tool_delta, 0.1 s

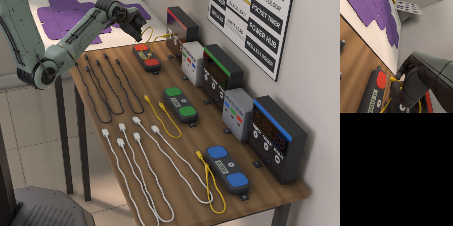R -78 844 1721, 59 79 14, -8 -11 99, 0, tips 23 44 128, 25 66 130, 8 54 76, -13 51 67. Base. Camera 1702, 2 57 82, 100 -4 0

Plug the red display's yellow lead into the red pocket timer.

R478479505502467497500t504527482i506475481m500500500r500499500 B500500500
